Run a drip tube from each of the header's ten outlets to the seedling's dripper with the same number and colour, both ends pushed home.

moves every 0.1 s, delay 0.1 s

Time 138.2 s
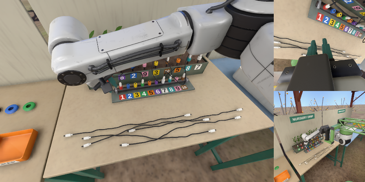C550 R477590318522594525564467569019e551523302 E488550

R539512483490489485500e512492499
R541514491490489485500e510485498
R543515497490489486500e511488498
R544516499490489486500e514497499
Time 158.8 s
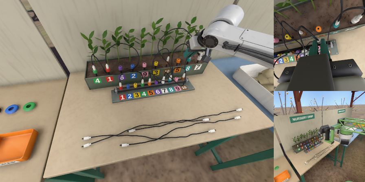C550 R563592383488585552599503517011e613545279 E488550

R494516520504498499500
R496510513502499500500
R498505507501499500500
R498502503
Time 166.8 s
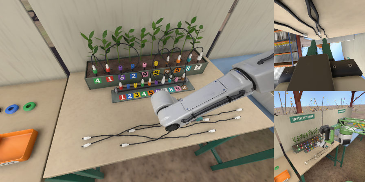C550 R574626309582557505490506599019e589536294 E488550

R528510502491498499500
R525510502492499500500
R518510501495500500500
R510510500498500500500
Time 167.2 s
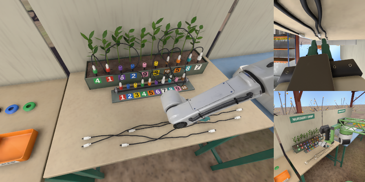C550 R583630310582557500488516598016e594537292 E488550

R505509499
R503506500
R502504502
R500501505e496499502
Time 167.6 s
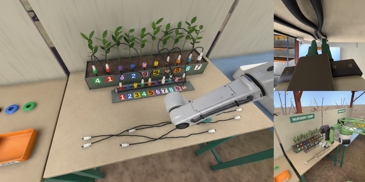C550 R585633310582557500488517598016e594539292 E488550

R499500507
R499500508501500500500
R499501504506500501500
R499502501511499501500
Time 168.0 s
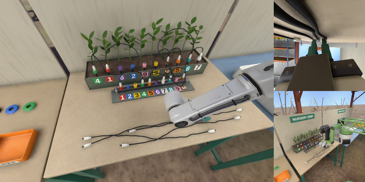C550 R585634313583556501488516598016e593539292 E488550

R500503498512499502500
R500503498510500502500
R500502499506500501500
hold
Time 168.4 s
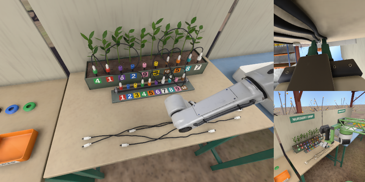C550 R585635313581557510488501599016e596540291 E488550

hold
R499500499500500501484
hold
hold
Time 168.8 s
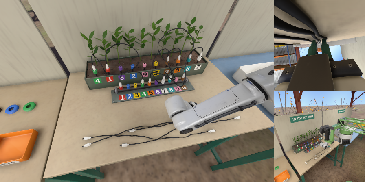C550 R585635312581558510488500599014e596539291 E488550

hold
hold
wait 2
R500496501
R499490501501501500500
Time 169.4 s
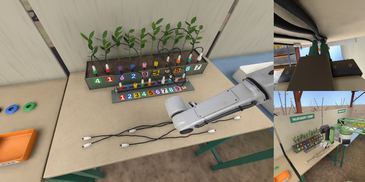C550 R585634312581558510487500599011e596539291 E488550

R497481502502503503500
R494474503504505506500e510478496
R490471505507508509500
R487471506509510512500
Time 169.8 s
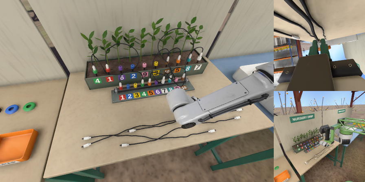C550 R582624314577563509495493600011e599531289 E488550

R486471507509512513500
R485471507509512513500
R484472508510511513500e513480489
R485472508510511514500
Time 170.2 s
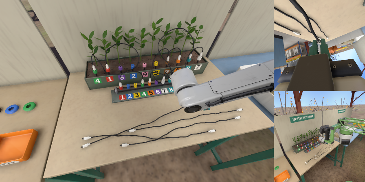C550 R575611317563578507516478596011e606523285 E488550

R484473508510511514500
R482475510510511513500
R477481511509511513500
R474487513509512514500
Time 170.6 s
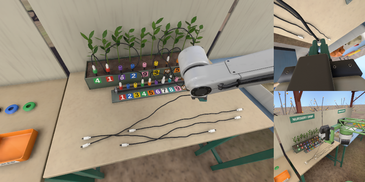C550 R568602321550586509534471590011e610518281 E488550

R472491514510512514500
R471493516510511513500e499504502
R470493516510511513500
R469493516510511514500
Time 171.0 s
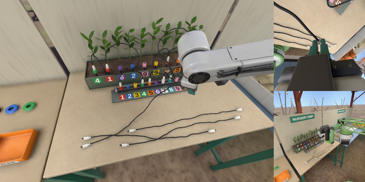C550 R554598328532594515557468576011e610521281 E488550

R469493516510511514500
R470492516510511513500
R470492516510511514500
R471493517510511514500
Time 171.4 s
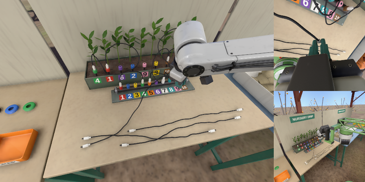C550 R543596334518595524572471563011e609526283 E488550

R473498518510511514500e498514503
R477504519510511513500
R483514521510511513500
R488523523510511514500
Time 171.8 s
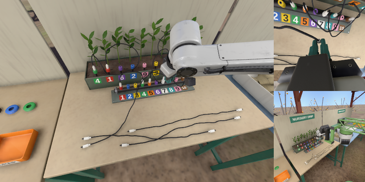C550 R533598342505594535586478546011e607534284 E488550

R492529524510511514500
R494531524510511513500
R494529525510510512500e498540493
R494526525509509512500e497535493
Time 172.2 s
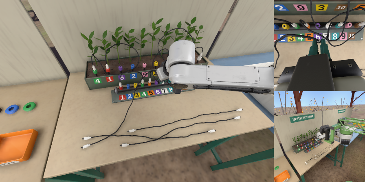C550 R530610353494588548595491530011e607552282 E488550

R495519525507508510500
R496512523506506507500
R496505519504503504500
R497502513502502502500
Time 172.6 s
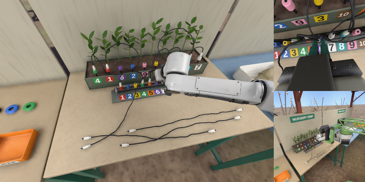C550 R528616362489582555598499521011e604561281 E488550

hold
hold
hold
hold
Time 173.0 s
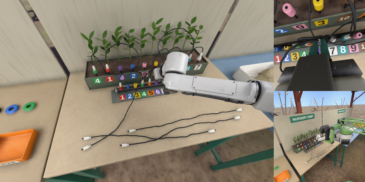C550 R527616363489582556598500520011e604561281 E488550

hold
hold
hold
hold
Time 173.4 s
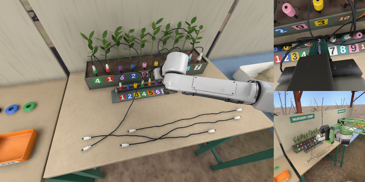C550 R528616363489582556598500520011e604561281 E488550

hold
hold
hold
hold
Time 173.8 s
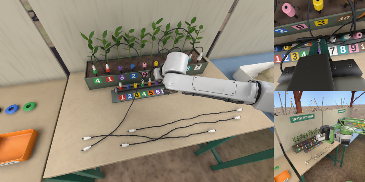C550 R528616363489582556598500520011e604561281 E488550

hold
hold
hold
hold
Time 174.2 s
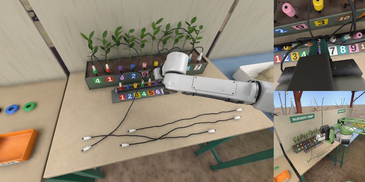C550 R528616363489582556598500520011e604561281 E488550

hold
hold
hold
hold
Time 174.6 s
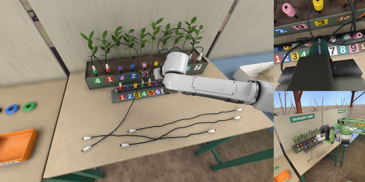C550 R528616363489582556598500520011e604561281 E488550

hold
hold
hold
R499492499
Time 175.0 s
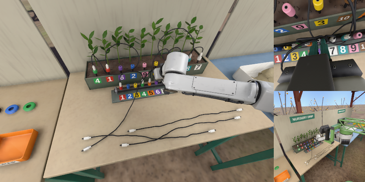C550 R528616363489582556598500520011e604561281 E488550

R498485496
R495486490e503492501
R492495485e503497499
R493505486
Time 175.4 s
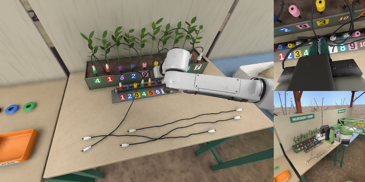C550 R526611360489582556598500520011e604559281 E488550

R496512491
R499514498
R501512503
R503506508
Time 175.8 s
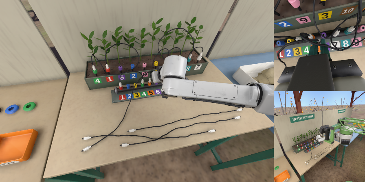C550 R525617359489582556598500520011e604563280 E488550

R506501511
R507499512
R506500512
R506500512
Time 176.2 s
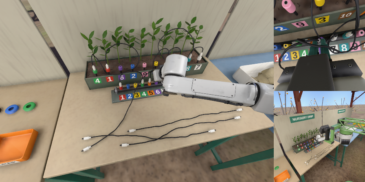C550 R527617363489582556598500520011e603562281 E488550

R507500512e500495502
R505502509e500495502
R503505505e500500500
R501506502
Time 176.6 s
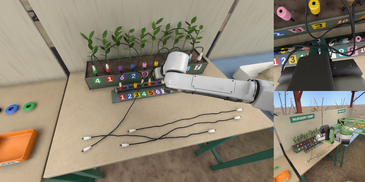C550 R529618367489582556598500520011e603561282 E488550

R500505500
R500498500
R500492499
R499492497
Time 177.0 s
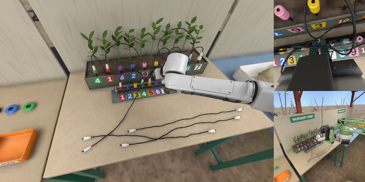C550 R529618367489582556598500520011e603561282 E488550

R497496493
R496499492
R497500493
R498500496
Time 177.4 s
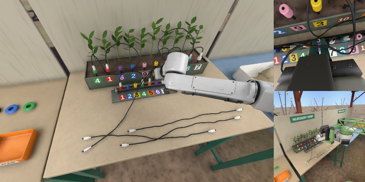C550 R528617364489582556598500520011e603562281 E488550

R499499498
hold
hold
R500500500502500500500
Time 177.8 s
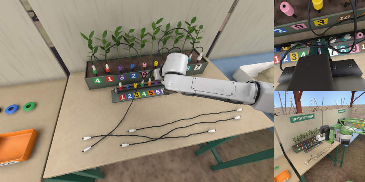C550 R528617364489582556598500520011e603562281 E488550

hold
R499503499501500501500
R500505499
R500509499
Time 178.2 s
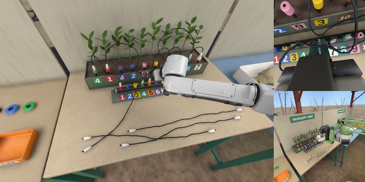C550 R528618364488581558598500520011e604563280 E488550

R500511499499500500500
R500515499497500499500e496501502
R500520499496500499500e494501504
R500523499495500499500
